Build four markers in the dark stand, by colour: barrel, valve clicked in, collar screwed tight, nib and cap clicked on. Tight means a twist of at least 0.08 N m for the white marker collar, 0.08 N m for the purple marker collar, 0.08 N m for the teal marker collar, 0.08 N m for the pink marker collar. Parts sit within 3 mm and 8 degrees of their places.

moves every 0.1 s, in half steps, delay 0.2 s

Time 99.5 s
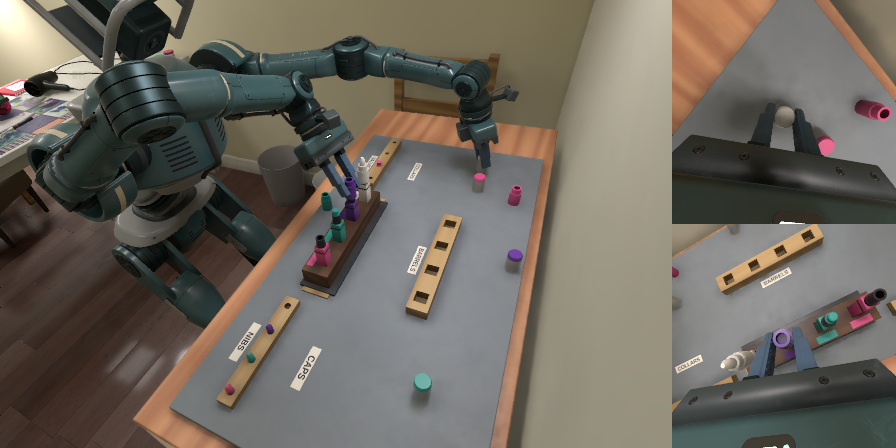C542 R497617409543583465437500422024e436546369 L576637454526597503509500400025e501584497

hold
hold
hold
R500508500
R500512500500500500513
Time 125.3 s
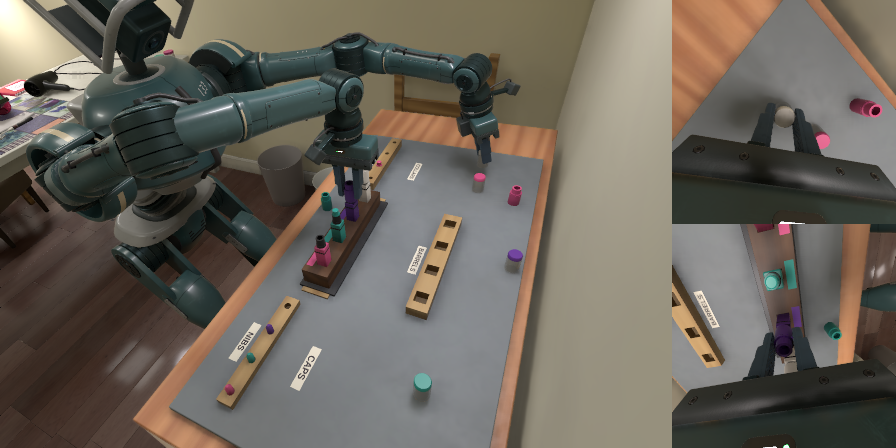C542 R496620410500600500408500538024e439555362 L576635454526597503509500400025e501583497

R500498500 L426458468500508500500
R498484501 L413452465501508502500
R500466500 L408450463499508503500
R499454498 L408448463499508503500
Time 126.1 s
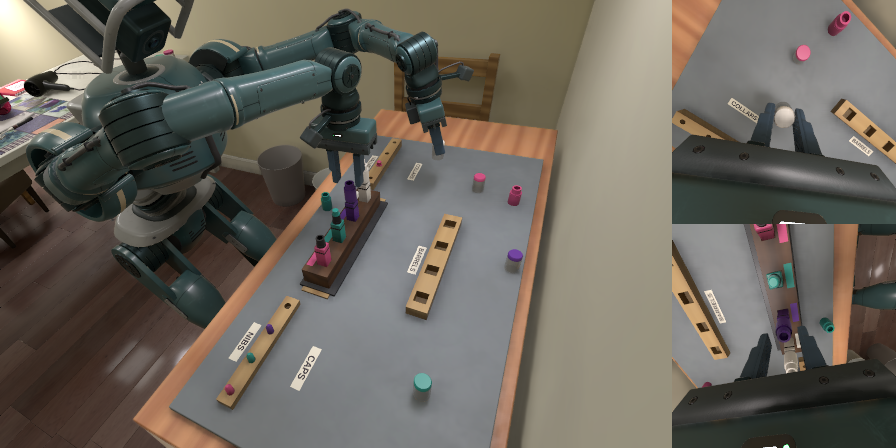C542 R494609407500600500407500536037e436551361 L541616440526596500498500400025e498572509

R449510414500468500500 L410450463501508502500e493468485
R446518408500466500500 L410450463501510502500e494468478
R444520409501464502500 L410452463501510502500
R444522409499464503500 L410460463500508500500
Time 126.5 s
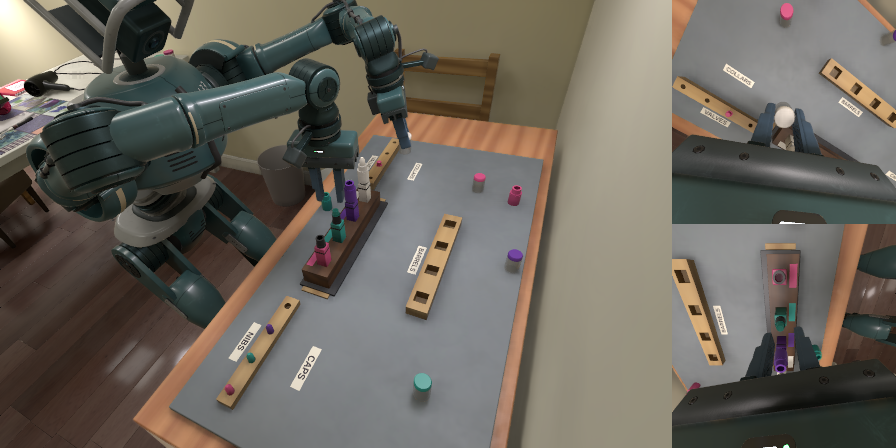C542 R484611390501600500401501515028e424551345 L522605432526596498491501400025e497565506

R446526408498466501500 L415474465500508500500
R449534414500468500500 L443500476
R450542415501468502500 L470518488499502503500
R451552419501468502500 L491520495
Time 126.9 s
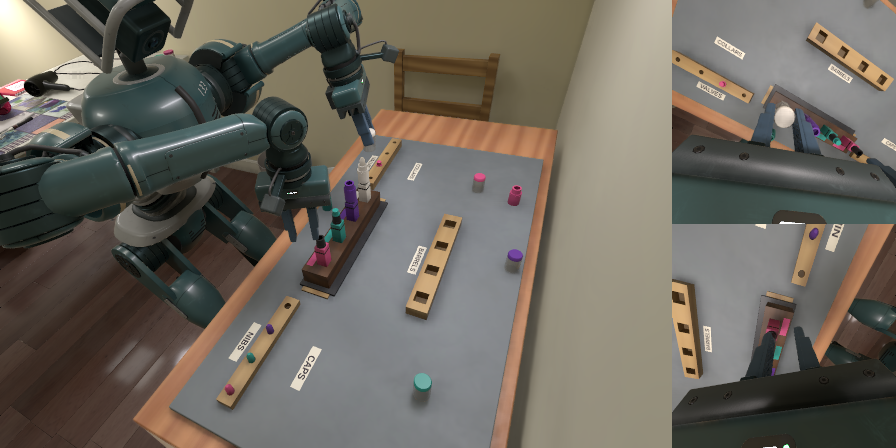C542 R473616371501600500401501489028e410557331 L505600425527596497486501401025e496560500

R453556423498470501500 L497508499
R455554426498472501500
R460550433500474500500
R470542450500480500500
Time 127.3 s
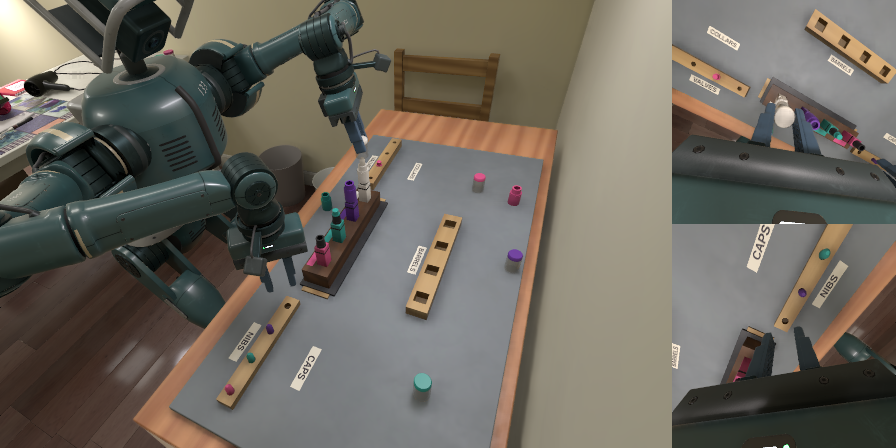C542 R464626356500600500405500470028e399564323 L504602424526597496486500401025e497562500

R482530471500488500500
R492516488
hold
hold
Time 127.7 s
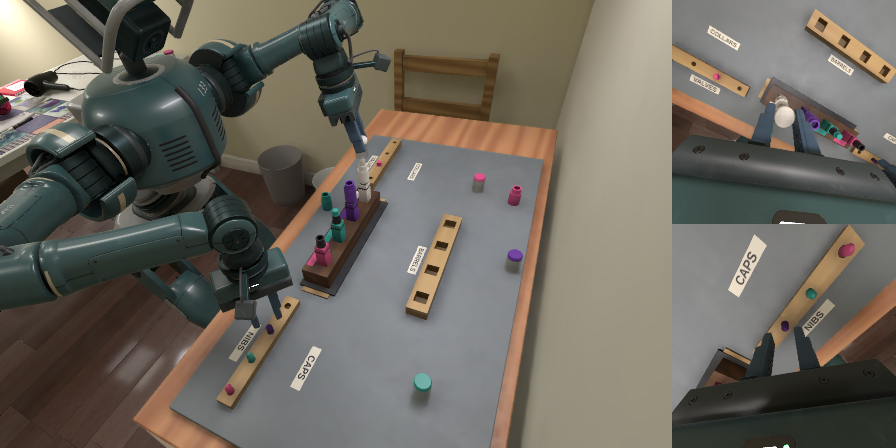C542 R459635347500600500409500458028e390570318 L504602424526597496486500401025e497561500

R500500500
R500502500500500500495 L500502500
R502508499 L500510500
R502516499 L500518500
R500520500 L500522500
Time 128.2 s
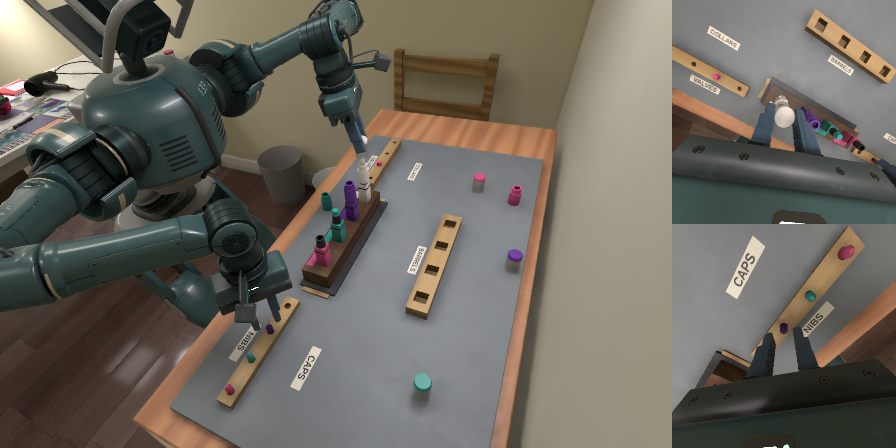C542 R459635347500600500409500458023e390571318 L504603424526597496486500401025e497562500

R500520500 L498520501
R500518500e503498501 L498516501
R500516500500500500477 L500514500
R500510500 L502512499
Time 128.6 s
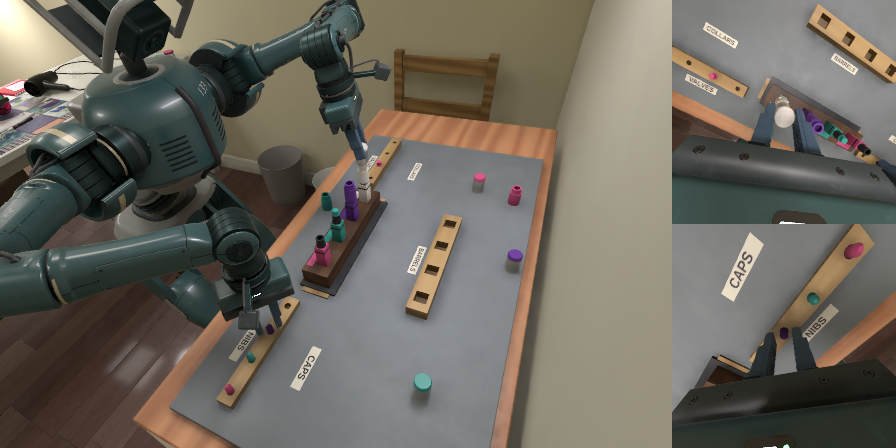C542 R459640346500600500409500458023e390572318 L503607424526597497486500401025e497564500

L500510500e499498503
L500506500
R500496500
R500482500
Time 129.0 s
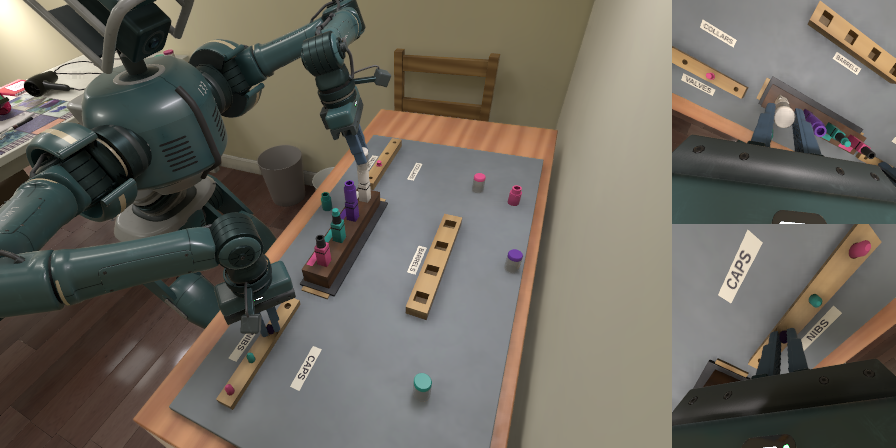C542 R459641346500600500409500458010e391572318 L504609424526597497486500401025e497564501

R500466500
R500460500
R500464500
R500478500
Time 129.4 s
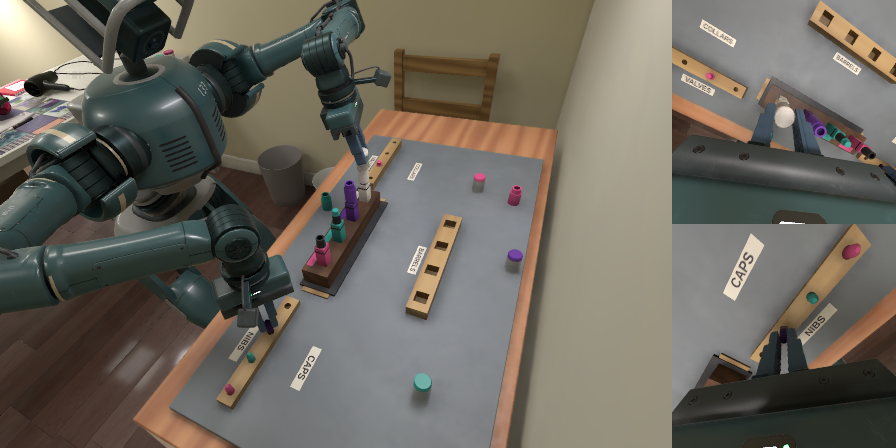C542 R459635347500600500409500458010e390570319 L504609424526597496486500401025e497564501

hold
hold
hold
L500506500
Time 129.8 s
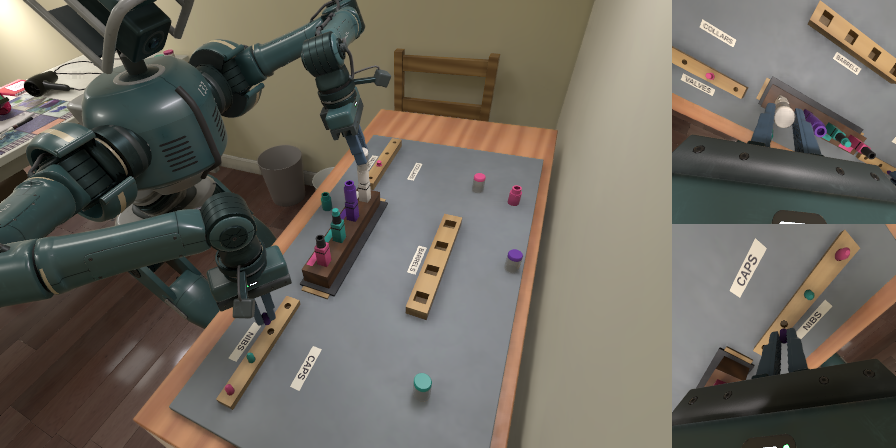C542 R459632347500600500409500458010e389569319 L504609424526597496486500401025e497564501

L500514500
L500518500
L498520501
L500528500
L501534502
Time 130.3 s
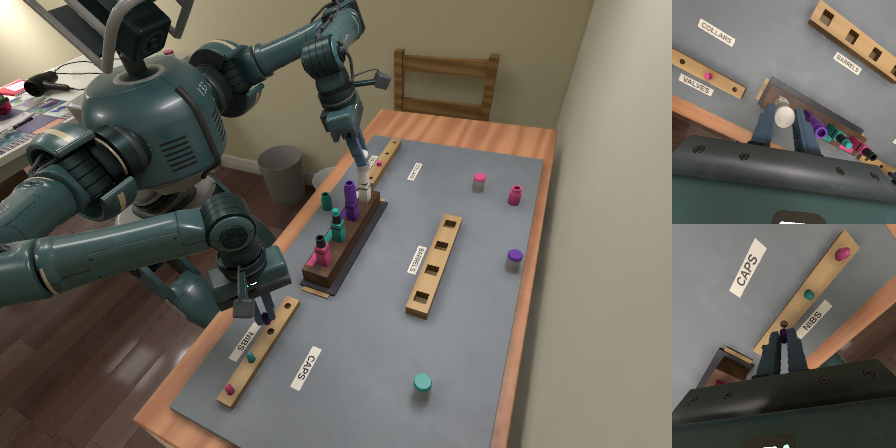C542 R459632347500600500409500458010e389569319 L504610424526596496486500401025e498565501

L501534502
hold
L502522499
L502510499
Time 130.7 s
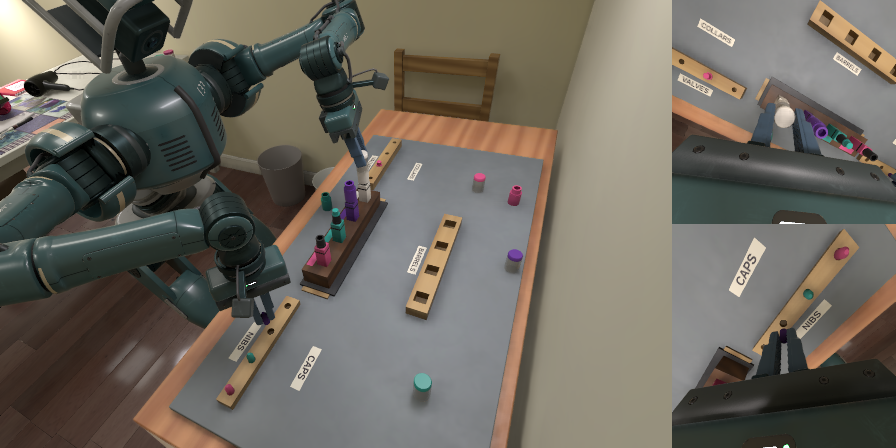C542 R458632347500600500409500458010e390569319 L503611424527596496486500401025e498565501

L501498502
L500488500
L500486500
hold
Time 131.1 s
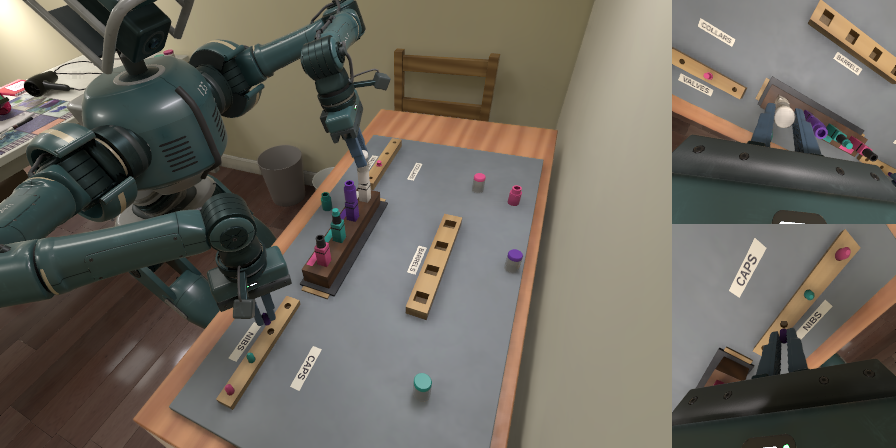C542 R459633347500600500409500458010e389569319 L504610424526597496486500401025e498565500

hold
hold
L498506501
R501500502 L500514500500500500514
R508492512500496500500 L500512500
